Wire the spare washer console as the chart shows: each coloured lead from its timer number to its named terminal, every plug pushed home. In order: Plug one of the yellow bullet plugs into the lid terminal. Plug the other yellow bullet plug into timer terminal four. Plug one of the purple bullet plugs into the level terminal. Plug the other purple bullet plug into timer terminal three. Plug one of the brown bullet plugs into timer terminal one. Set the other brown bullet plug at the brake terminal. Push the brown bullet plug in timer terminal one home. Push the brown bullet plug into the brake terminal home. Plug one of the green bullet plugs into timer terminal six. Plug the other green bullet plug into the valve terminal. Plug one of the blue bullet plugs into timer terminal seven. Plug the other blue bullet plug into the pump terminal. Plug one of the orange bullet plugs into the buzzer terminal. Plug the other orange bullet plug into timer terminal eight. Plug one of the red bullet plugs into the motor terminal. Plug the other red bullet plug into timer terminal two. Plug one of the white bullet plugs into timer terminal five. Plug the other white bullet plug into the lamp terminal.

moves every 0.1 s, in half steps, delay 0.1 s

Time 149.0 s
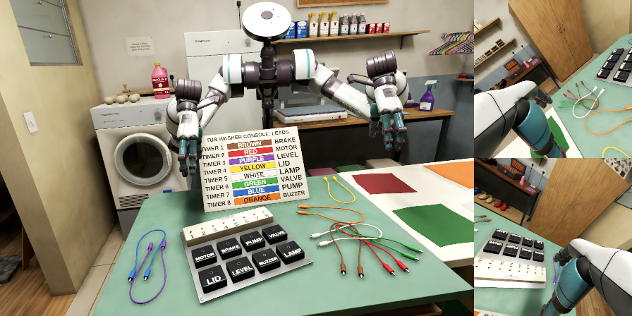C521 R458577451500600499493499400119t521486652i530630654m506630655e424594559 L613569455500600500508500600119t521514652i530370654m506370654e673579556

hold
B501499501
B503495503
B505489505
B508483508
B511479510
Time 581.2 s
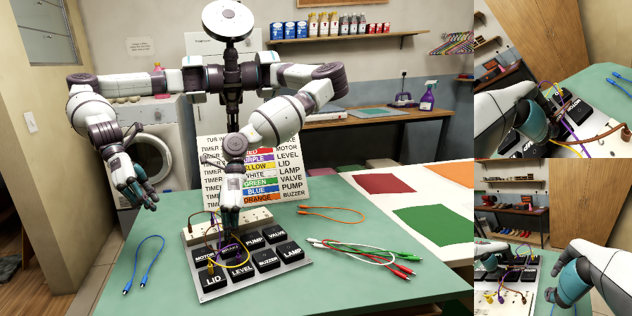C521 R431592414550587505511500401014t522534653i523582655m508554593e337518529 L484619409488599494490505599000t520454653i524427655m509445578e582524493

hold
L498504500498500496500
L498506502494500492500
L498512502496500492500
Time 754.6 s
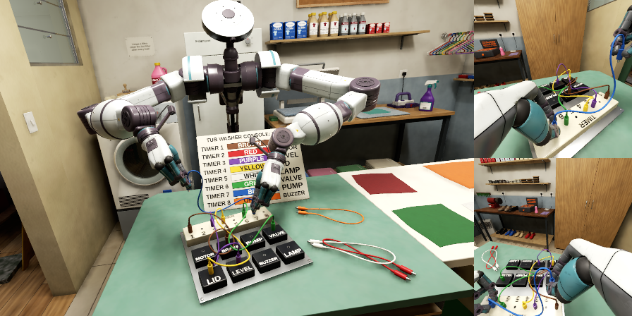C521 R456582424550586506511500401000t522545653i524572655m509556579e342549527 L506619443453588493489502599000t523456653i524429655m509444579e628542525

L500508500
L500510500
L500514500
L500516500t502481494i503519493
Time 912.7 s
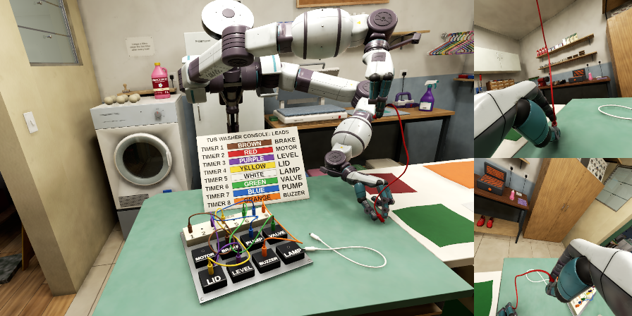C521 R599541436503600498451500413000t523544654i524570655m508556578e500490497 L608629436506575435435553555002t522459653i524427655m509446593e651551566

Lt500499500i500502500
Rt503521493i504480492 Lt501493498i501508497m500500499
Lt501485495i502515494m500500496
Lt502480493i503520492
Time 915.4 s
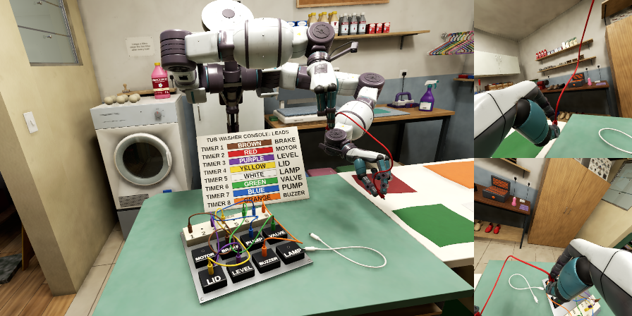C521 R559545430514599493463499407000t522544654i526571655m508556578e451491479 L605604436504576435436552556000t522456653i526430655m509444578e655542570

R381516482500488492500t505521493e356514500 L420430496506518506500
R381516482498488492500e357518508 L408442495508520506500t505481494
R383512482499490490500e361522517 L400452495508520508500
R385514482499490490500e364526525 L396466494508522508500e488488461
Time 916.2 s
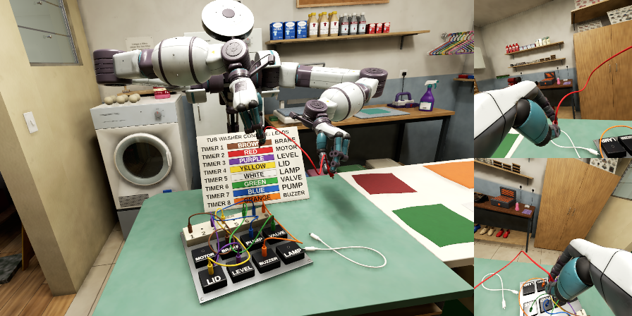C521 R509551422528596494479500402000t523544654i526571655m508556578e392500485 L562584435477582447451538579000t523456653i526430655m509444578e651535558

R385520484499490490500e387532560 L390494494510524509500e471498442
R385518484501490490500e394532564 L390496494512524509500e467496440
R385518482501490490500e402532569 L390498494512524507500e461496438
R385518482499490490500e408530573 L390498492512524507500e457496436
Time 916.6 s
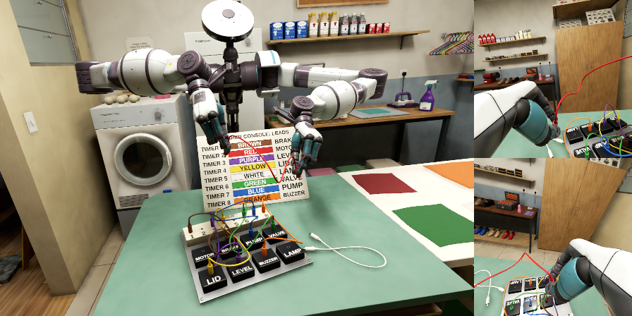C521 R484555419535594495487500401000t523544654i526571655m508556578e367507498 L537583434464584459464528589000t523456653i526430655m509444578e645534545

R385524482499490490500e416530574 L390502492512522507500e454496433
R385526482501490490500e426528572 L388502494512522505500e450496433
R385524482501488490500e434524571 L388502494510524505500e445494435
R385526482499488490500e442522567 L388506494512524505500e443494435
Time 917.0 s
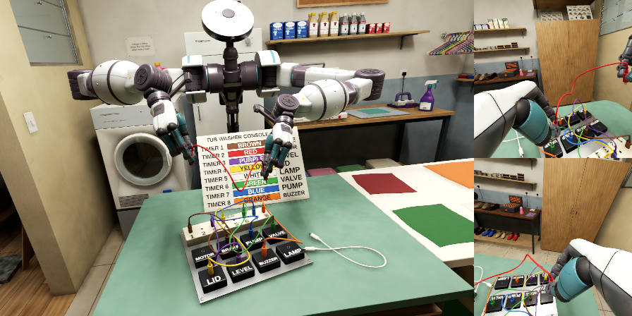C521 R459560415541591498495500400000t523544654i526571655m508556578e349513514 L513583433455585473479519596000t523456653i526430655m509444578e634533531

R387532484501490490500e451524563 L390512492512522505500e437496435
R387532482501490490500e459522558 L390512492512522505500e433494436
R389536482501490490500e465520550 L390520492512524503500e429496440
R391544482501490490500e474522543 L392530494512522503500e425502442
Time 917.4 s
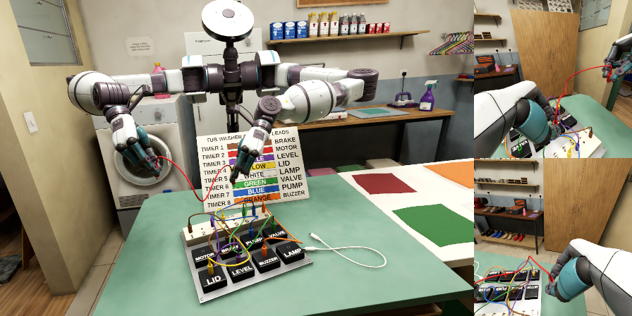C521 R435567412547588502504500400000t523544654i526571655m508556578e338518527 L488586433450586489495510599000t523456653i526430655m509444578e621532516

R397552482500492492500t505522492 L396538492510520503500e425508446
R409564485500492492500 L404550493510520501500e426516452
R438580491 L422568496508516500500e434530462
R468584494498498498500 L440576495506512502500e445536475
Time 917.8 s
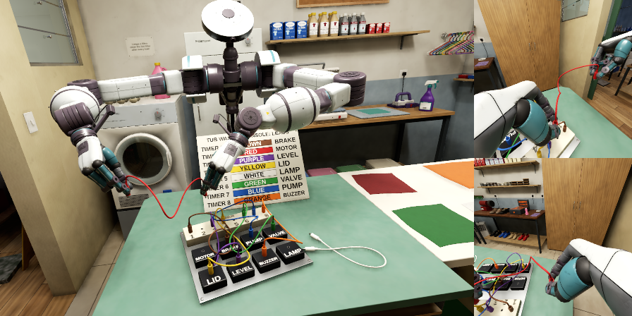C521 R414579408552585505510500400000t523544654i526571655m508556578e333523534 L466595432449586504511502599000t523456653i526430655m509444578e604533504

R492568500 L468580498e464544490
R500542500500500500500 L492572500500502500500
R502518502 L504552500
L504538502
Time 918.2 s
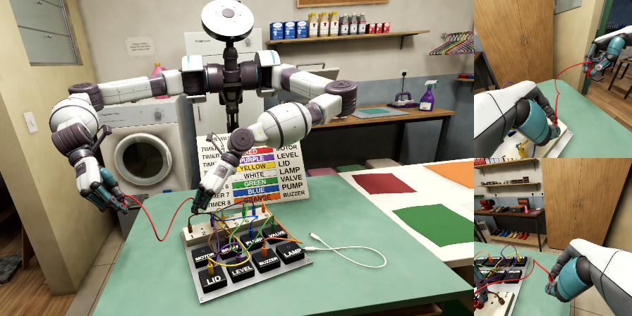C521 R412592408553585506511500401000t523544654i526571655m508556578e334528534 L460611432449585509515499599000t523456653i526430655m509444578e595541501

L500522500
L500514500t501481494i502521492
hold
hold
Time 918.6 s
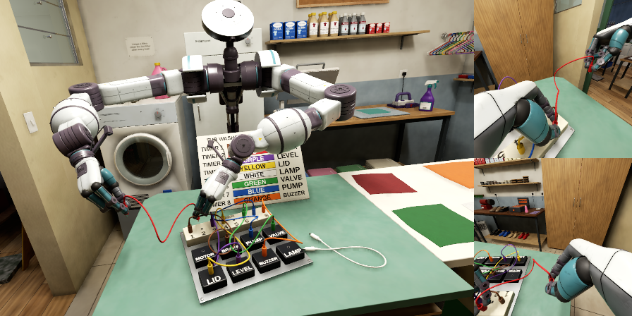C521 R412592408553585505511500401000t523544654i526571655m508556578e334528534 L460615432449585508515500599000t522456653i526430655m509444578e595545502

hold
L504502494502500502500
L507504488504500504500
L509504484506500504500
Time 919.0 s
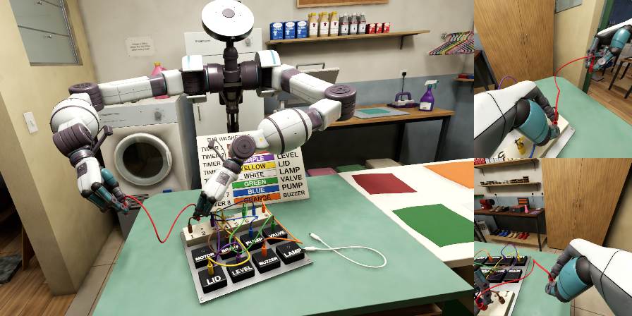C521 R412592408553585505511500401000t523544654i526571655m508556578e334528534 L461615431448585509515499599000t521456653i526430655m509444578e595545502

L509504484506500502500
L509502484506500502500
L511504487506498504500
L511502487504498504500e500490498
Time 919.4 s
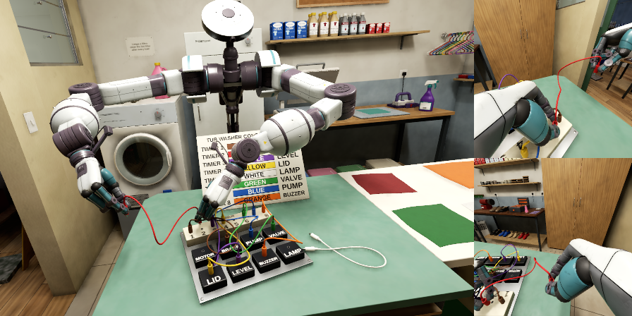C521 R412592408553585506511500401000t523544654i526571655m508556578e334528534 L462616428446583512515495599000t521456653i526430655m509444578e595544501

L509504486504500502500e498488496
L505500490
hold
hold
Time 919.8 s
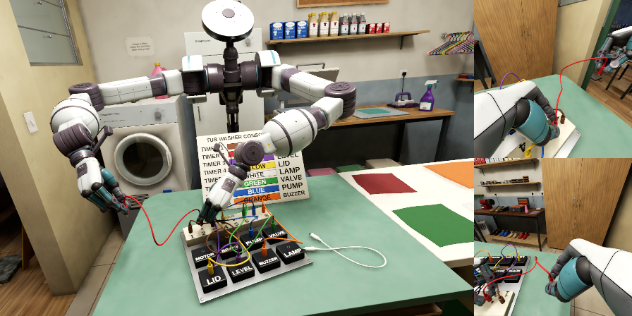C521 R412592408553585506511500401000t523544654i526571655m508556578e334528534 L464617426444582514515493599000t521456653i526430655m509444578e594543501

hold
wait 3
L502502500
hold
hold
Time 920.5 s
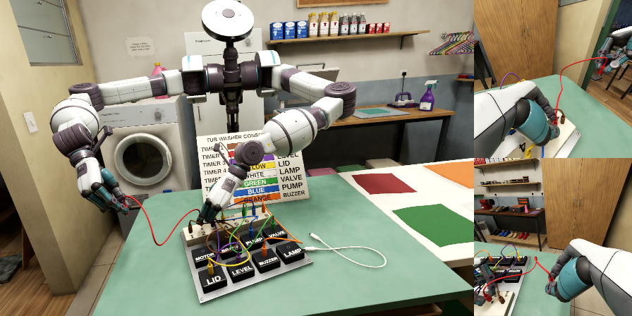C521 R412592408553585506511500401000t524544654i526571655m508556578e334528534 L464617426444582514515493599000t521456653i526430655m509444578e595543501

hold
L498502498504498496500
L496504498508498492500
L496504498
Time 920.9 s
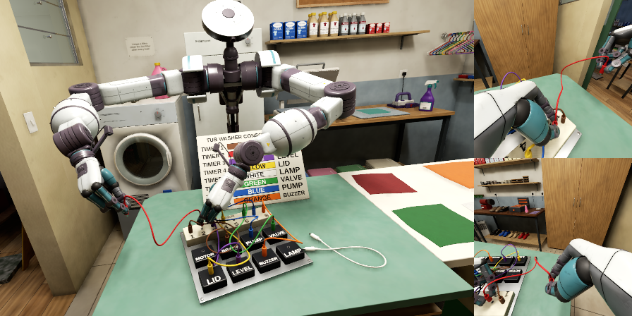C521 R412592408553585506511500401000t524544654i526571655m508556578e334528534 L464617426446583516514490599000t521456653i526430655m509444578e593541500

L500508500502500496500
L502512500
L500514500
Lt503480493i502521491
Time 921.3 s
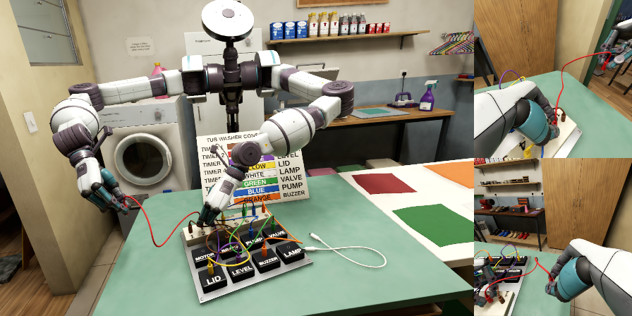C521 R412592408553585506511500401000t524544654i526571655m508556578e334528534 L463619426448584517514489598000t521456653i526430655m509444578e592541500

hold
hold
L500506500500500500500
L502506500
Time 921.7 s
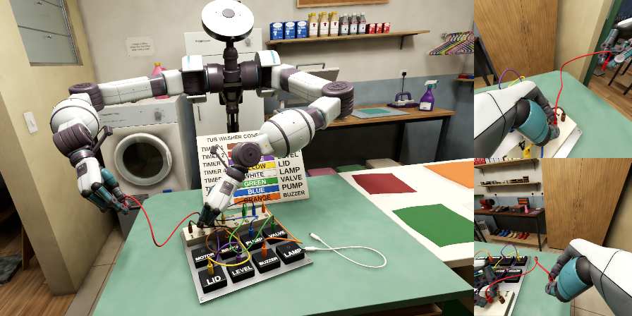C521 R412592408553585506511500401000t524544654i526571655m508556578e334528534 L463619426448583517514489598000t521457653i525430655m509444578e592542500

hold
hold
hold
hold
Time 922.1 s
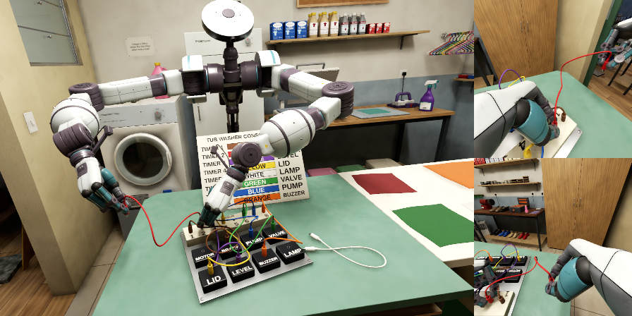C521 R412592408553585506511500401000t524544654i526571655m508556578e334528534 L463619426447583516514489598000t521457653i525430655m509444578e592542500

L500508500
L500510500
L502514500
L502518500
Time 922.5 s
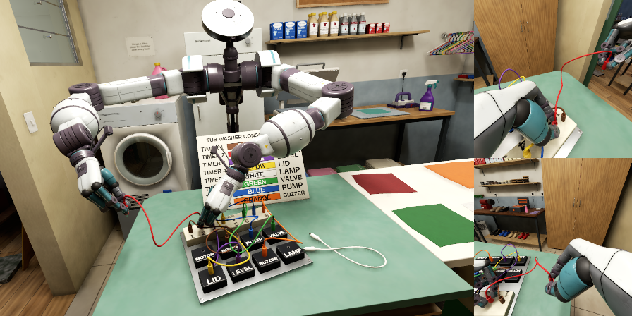C521 R412592408553585505511500401000t524544654i526571655m508556578e334528534 L463620426447583516514489598000t521457653i525430655m509444578e592543500

L500518500
L500520502
L500524502
L502526500e496504498
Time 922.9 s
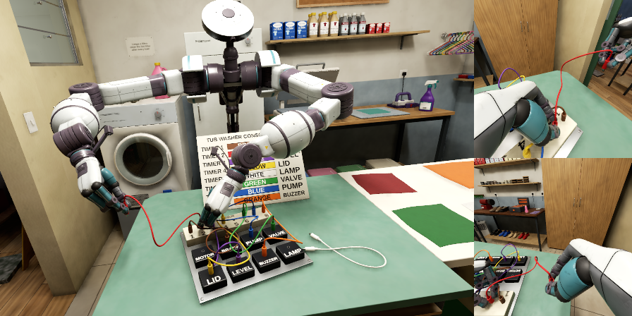C521 R412592408553585505511500401000t524544654i526571655m508556578e334528534 L463620426447583516514490598000t522457653i525431655m509444578e592543500

L500524500
hold
hold
hold
hold
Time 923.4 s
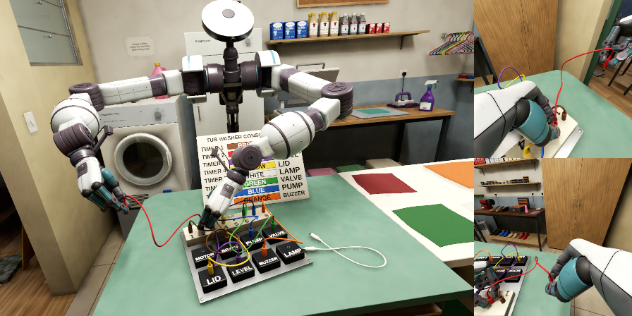C521 R412592408553585505511500401000t524544654i526571655m508556578e334528534 L463621426447583516514490598000t522458653i525431654m509444578e591543500

R500488496 L500510500t501481494i502517494m500501501
R506474496 L500502500t500492497i500505497m500501506
R530462492 L500502500500498500500t500504500i499492500m500502510
R561458489 L500502500t500508500i498488500m500501512
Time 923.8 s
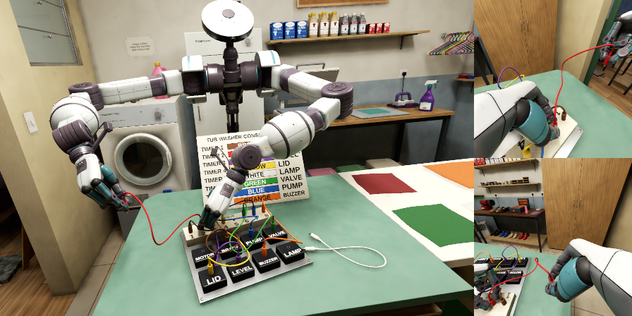C521 R414587408553585505510500401000t524544654i526571655m508556578e334527534 L463621426447583516514489599001t521459653i524429654m509445584e592543500

R589468485e526484457 L502496498500500500500t500509500i498487501m499500509
R605484484t506521493 L504492498t500506500i498489501m499499508
R609496482 L506480496t500502500i499493500
R607504482 L510468497m500500504
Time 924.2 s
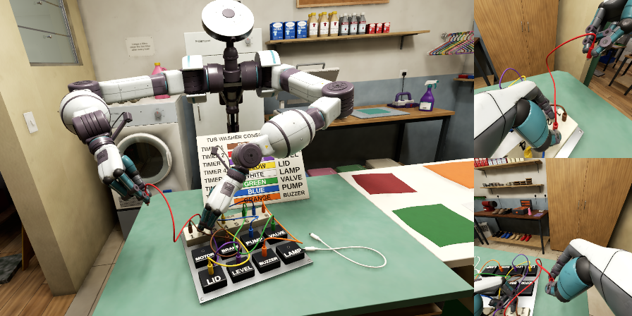C521 R436582404553585506511500401000t525544654i526571655m508556578e341525523 L464619426447583516514489599016t521467653i523416655m508445595e592542500

R607510482e547496440 L518440493
R603524486e551498443 L528418492t500499500m500500498e528444505
R593548489 L545402490500498500500i500501500m500501497e537434512
R577570490 L557394489498496500500i500503500m500500497e547434519
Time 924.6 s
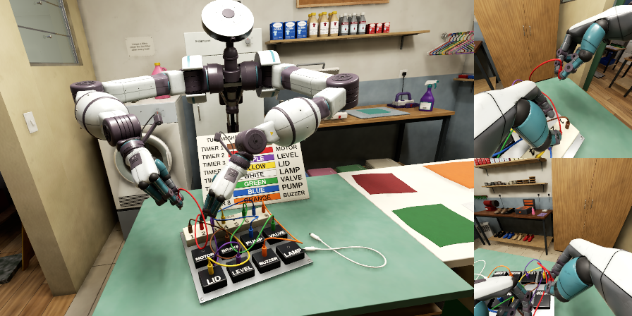C521 R455586401553585506511500401000t526544654i526571655m508556578e349525514 L469605424447584516513490599016t521466653i522414655m508445595e596535500

R550594493500502500500 L575406490498492498500i500504500e559446529
R526600493t502521492 L591418489496488498500e564452537
R510588499 L605438488494484498500e570462546
R500572502 L615462490492482496500e571478552
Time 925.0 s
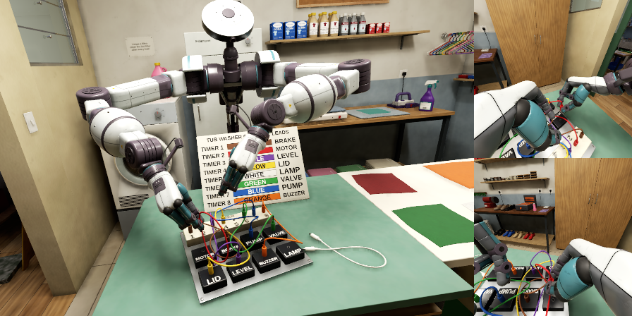C521 R465605399553585506511501401000t525544654i526571655m508556578e357531506 L486586421447584509505493600014t521466653i523418655m508445593e609522507

R500550502 L615482492492480496500e565492552
R500534500t499522492 L605490492492482496500e556496547
R498522500 L574500494496486496500e538500534
R498514500 L544502496498492496500e523500521
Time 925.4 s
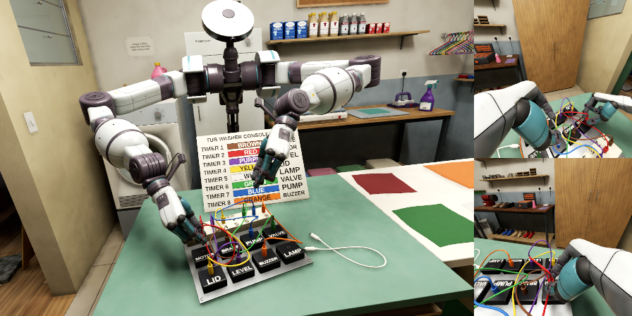C521 R465615400553585506510500401000t523544653i526571655m508556578e359537505 L510582419449586497491499600014t521466653i523418655m508445593e623519518

R498506498 L518502497498496498500e509498511
L504504500e502500502
hold
hold
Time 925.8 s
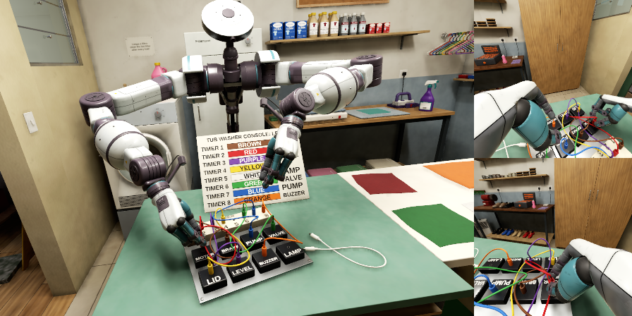C521 R465616399553585505510500401000t521545653i526571655m508556578e360537505 L513582418450587494488500599014t521466653i523418655m508445593e626519521

hold
R498502500504500500500
R498508500508500500500
R500508498510500501500
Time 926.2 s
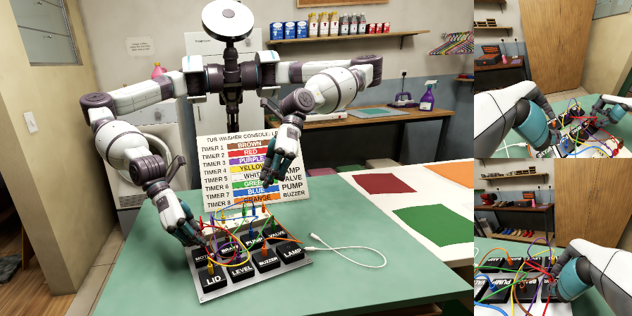C521 R465616400553585507510502401000t521545653i526571655m508556578e360537505 L514582418450587494488500599014t521466653i523418655m508445593e626519521

R500508498510500501500
R500508498
R500510500
R500512502
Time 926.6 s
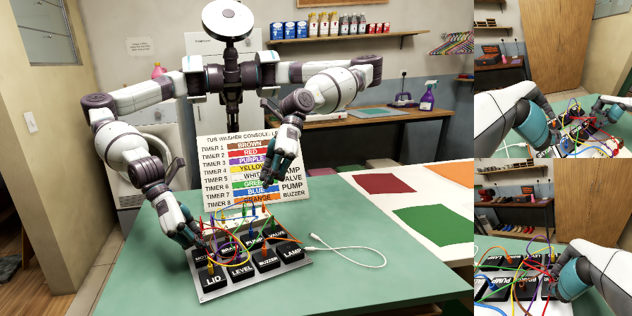C521 R465618399553584512510507401000t521545653i526571655m508556578e361538503 L514582418450587494488500599014t521466653i523418655m508445593e626519521

R500514500
hold
hold
hold
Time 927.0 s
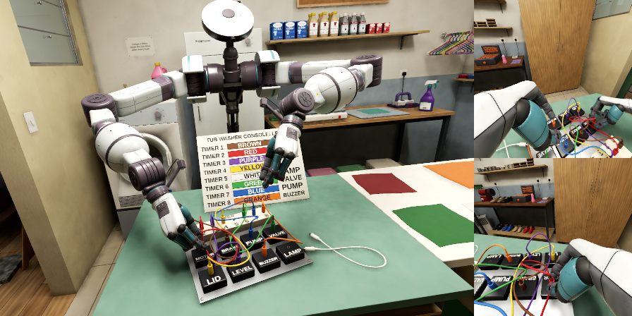C521 R465619400553584511510507401000t521545653i526571655m508556578e362539503 L513582418450587494488500599014t521466653i523418655m508445593e626519521

hold
R498508500
R498510500
R500514500
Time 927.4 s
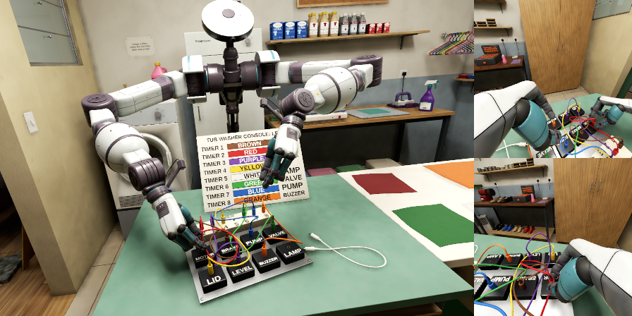C521 R465619400553584511510507401000t521545653i526571655m508556578e362539503 L514582418450587494488500599014t521466653i523418655m508445593e626519521

R500516500 L500500498
R500518500
R498520500
R498522500
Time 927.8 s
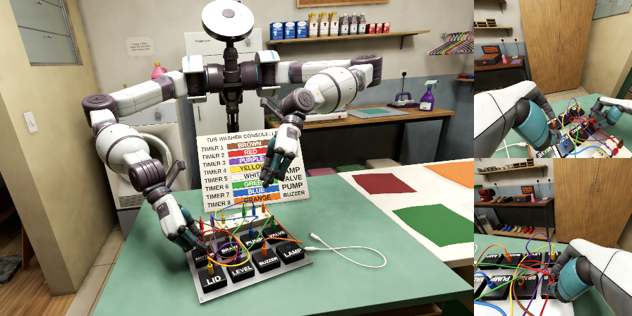C521 R465620400553584511510507401000t522545653i527571655m508556578e362539503 L514582419450587494488500599014t521466653i523418655m508445593e626519521

R498526500
R500522500
R500522500
hold
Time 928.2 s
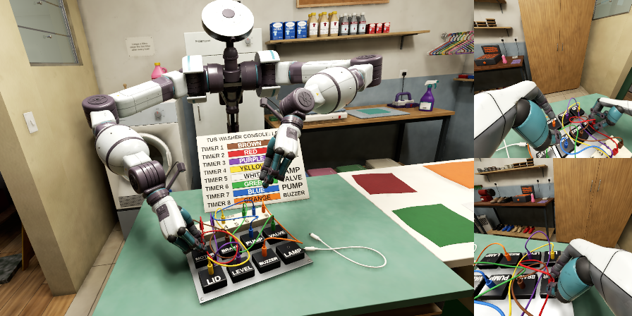C521 R465621399553584511510506401000t522544653i527570655m508556578e362540503 L513582419450587494488500599014t521466653i523418655m508445593e626519521

hold
hold
R500510500t502519493i501483493m500499501
R500502500500500500500t501508497i500495497m500499506e500492498
R502502500t500495500i498507500m500498510e500492500
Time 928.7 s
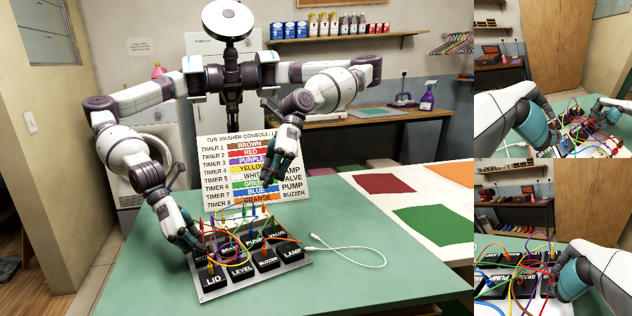C521 R465621399553584511510507401000t521544653i526570655m508556579e362540503 L514582419450587494488500599014t521466653i523418655m508445593e626520521

R500502500t501491500i498512500m500500507
R498498500t501490500i497513501m500500508
R496492500t500491500i498507500m500499505
R494480500t500494500m500499504
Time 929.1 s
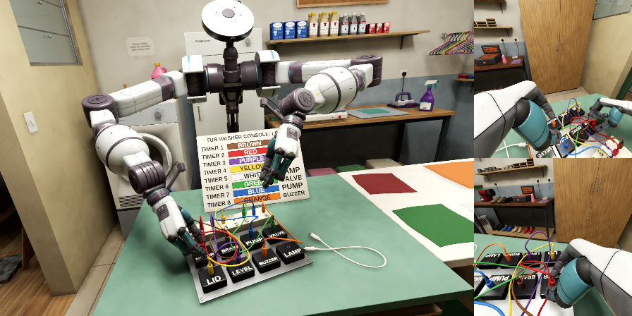C521 R465621399553584511510507401013t522535653i524582655m508555590e362539503 L514582418450587494488500599014t521466653i523418655m508445593e626519521

R492470498i500499500m500500502
R486452495t500499500
R478436495t500502500
R470416494e475462515
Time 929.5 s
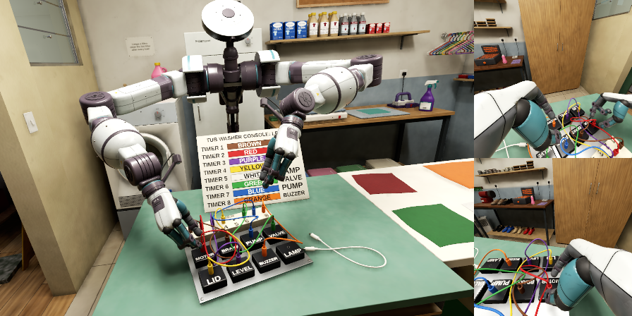C521 R462610398553584511510506401016t522532653i523582655m509554593e359535505 L514582418450587494488500599014t521466653i523418655m508445593e626519521

R464404494e473456517
R458396494498498502500e473458521
R450402495e471464526
R442418497496498504500e470470528
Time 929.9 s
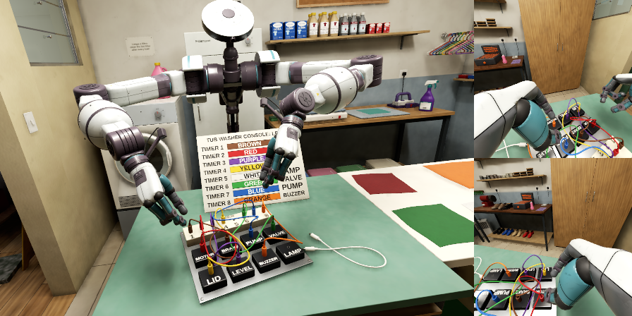C521 R453589397553584509510505401014t522533653i523582655m509554593e352526510 L514582418450587494488500599014t521466653i523418655m508445593e626519521

R436440497494498506500
R446464497494500504500
R462484498494500502500
R482500499
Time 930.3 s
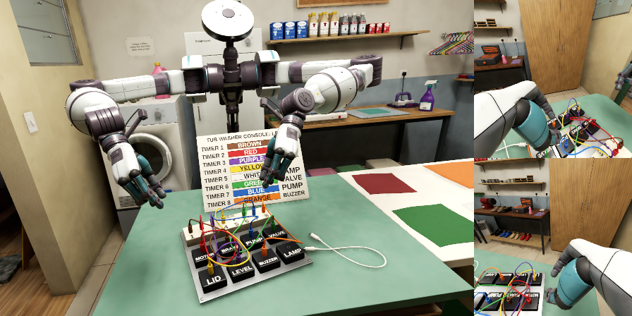C521 R441580397550586506511500401014t522533653i523582655m509554593e347523516 L513582418450587494488500599014t521466653i523418655m508445593e626519521

R496500498
hold
hold
hold
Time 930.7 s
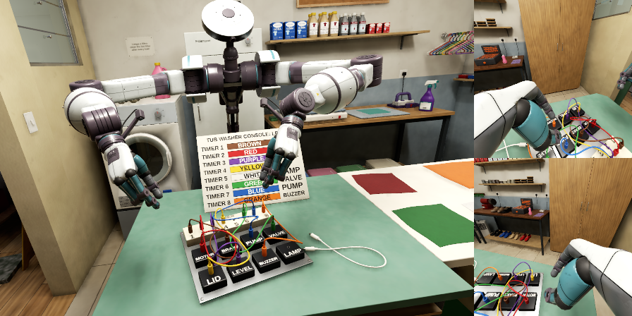C521 R441580397550586505511500401014t522533653i523582655m509554593e347524516 L514582418450587494488500599014t521466653i523418655m508445593e626519521

Lt500505502i499493502
Lt500519503i499479503
Lt500534501i498463500
Lt501538498i500463496
Lt501530496i500475495
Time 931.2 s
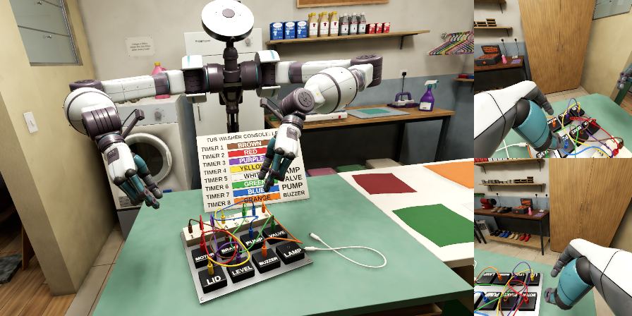C521 R440580397550586505511500401014t522533653i523582655m509554593e347524516 L513582418450587494488500599043t521484656i521396658m508445593e626519521

hold
Lt500506498
hold
hold
